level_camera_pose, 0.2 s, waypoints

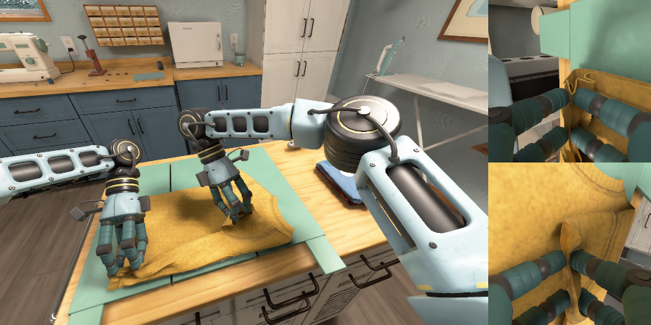R -14 365 293, 39 81 -44, 54 -59 -60, 0, tips 19 -9 129, 19 7 129, -19 10 130, -19 -6 128. L -219 371 174, 23 57 -79, -16 82 55, 2, tips 19 10 129, 19 -8 129, -19 -9 129, -19 9 129. Base. Camera 1253, 0 60 80, 100 0 0
R497591323539581456554441440000t500500500i500500500m500500500r500500500 L445593293523557421484582555002t500500500i500500500m500500500r500500500 B500500500

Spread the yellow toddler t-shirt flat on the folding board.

Rt500512495i500482491m500479489r500516491 L445592294523557421484582555024t500511502i500487503m500487503r500512503
